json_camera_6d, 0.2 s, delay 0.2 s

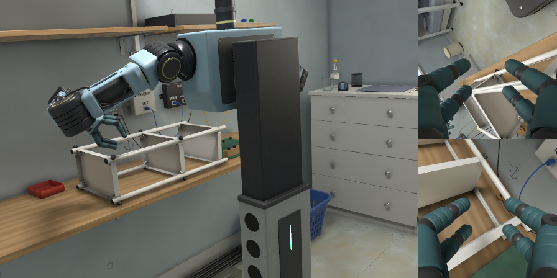R -60 -180 1813, -77 62 14, -24 -49 84, 38, tips 19 -27 131, 19 27 131, -19 27 131, -19 -27 131. L -312 -2 1357, 75 57 35, -65 73 21, 38, tips 19 27 131, 19 -27 131, -19 -27 131, -19 27 131. Base. Camera 1346, -8 -97 -23
{"right": {"position": [-0.060, -0.180, 1.813], "rotation": [-0.595, -0.612, -0.521, -0.236, -0.486, 0.841], "gripper": 0.038, "thumb": [0.019, -0.027, 0.131], "index": [0.019, 0.027, 0.131], "middle": [-0.019, 0.027, 0.131], "ring": [-0.019, -0.027, 0.131]}, "left": {"position": [-0.312, -0.002, 1.357], "rotation": [0.134, 0.384, -0.914, -0.650, 0.730, 0.212], "gripper": 0.038, "thumb": [0.019, 0.027, 0.131], "index": [0.019, -0.027, 0.131], "middle": [-0.019, -0.027, 0.131], "ring": [-0.019, 0.027, 0.131]}, "base": [0.000, 0.000, 0.000]}

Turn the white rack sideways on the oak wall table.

{"right": {"position": [-0.059, -0.180, 1.814], "rotation": [-0.593, -0.614, -0.520, -0.236, -0.485, 0.842], "gripper": 0.038, "thumb": [0.019, -0.027, 0.131], "index": [0.019, 0.027, 0.131], "middle": [-0.019, 0.027, 0.131], "ring": [-0.019, -0.027, 0.131]}, "left": {"position": [-0.311, -0.003, 1.358], "rotation": [0.133, 0.382, -0.915, -0.652, 0.729, 0.210], "gripper": 0.038, "thumb": [0.019, 0.027, 0.131], "index": [0.019, -0.027, 0.131], "middle": [-0.019, -0.027, 0.131], "ring": [-0.019, 0.027, 0.131]}, "base": [-0.007, 0.018, 0.014]}
